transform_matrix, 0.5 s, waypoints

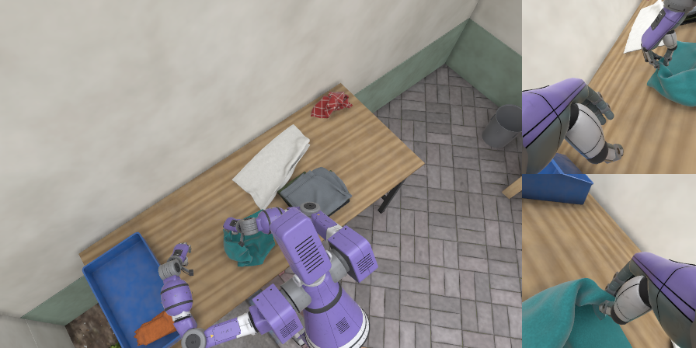R 518 114 95, 0 0 -100, 90 43 0, 0, tips 18 43 123, 21 59 126, 5 56 125, -13 51 122. L 511 356 204, -1 0 -100, -77 64 1, 41, tips 15 -19 124, 21 -75 126, 4 -75 125, -12 -75 122. Base. Camera -87 275 1983, 37 -22 -90, -59 -80 -5
right matrix: -0.430 0.903 0.001 0.518 0.903 0.430 0.001 0.114 0.000 0.002 -1.000 0.095; gripper: 0.000; thumb: 0.018 0.043 0.123; index: 0.021 0.059 0.126; middle: 0.005 0.056 0.125; ring: -0.013 0.051 0.122
left matrix: -0.635 -0.772 -0.012 0.511 -0.772 0.635 0.004 0.356 0.004 0.012 -1.000 0.204; gripper: 0.041; thumb: 0.015 -0.019 0.124; index: 0.021 -0.075 0.126; middle: 0.004 -0.075 0.125; ring: -0.012 -0.075 0.122
base: 0.000 0.000 0.000

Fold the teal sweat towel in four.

right matrix: -0.430 0.903 0.005 0.523 0.903 0.430 0.001 0.113 -0.001 0.005 -1.000 0.105; thumb: 0.021 0.076 0.103; index: 0.019 0.034 0.115; middle: 0.005 0.044 0.119; ring: -0.013 0.050 0.122
left ring: -0.012 -0.076 0.121
